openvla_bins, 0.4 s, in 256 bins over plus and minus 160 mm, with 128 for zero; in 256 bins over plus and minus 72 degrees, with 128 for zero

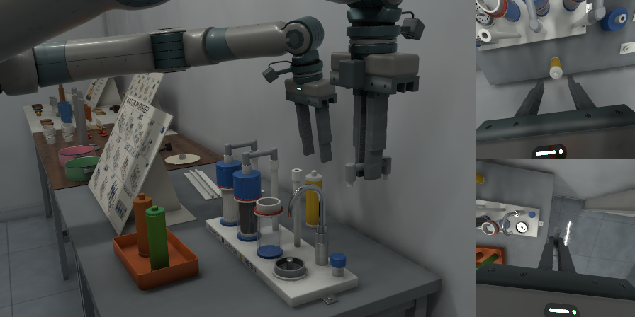R 188 16 713, 4 96 27, 44 23 -87, 10. L 176 -13 1098, 17 93 33, -43 -23 87, 58. Base. Camera 468, -4 -96 -27

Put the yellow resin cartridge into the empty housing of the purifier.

128 128 128 128 128 128 0 127 155 137 128 127 128 104 128 128 128
